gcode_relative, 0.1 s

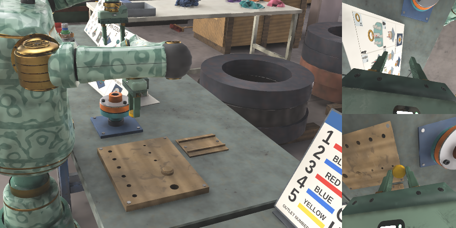R 350 -23 117, 0 -1 -100, -3 100 -1, 34. L 387 374 242, 0 -9 -100, -100 -2 0, 59. Base. Camera -7 -1174 683, 35 83 -43, 93 -37 4

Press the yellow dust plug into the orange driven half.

T1 G91 G1 X-2.7 Y22.1 Z5.9 A0.0 B0.0 C0.0 S24.4
